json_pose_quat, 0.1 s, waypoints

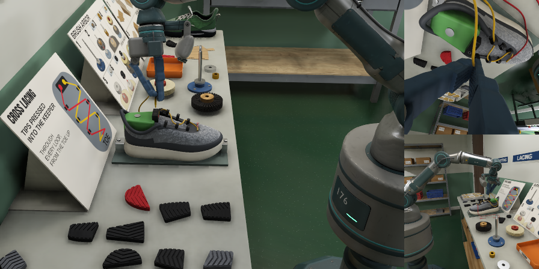R 638 -246 1025, 5 41 -91, -100 9 -1, 0. Base. Camera 849 650 1502, -29 -79 -54, -94 34 2
{"arm": {"position": [0.638, -0.246, 1.025], "rotation": [0.159, -0.659, 0.722, 0.139], "gripper": 0.000}, "base": [0.000, 0.000, 0.000]}

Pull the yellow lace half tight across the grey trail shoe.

{"arm": {"position": [0.638, -0.246, 1.024]}}
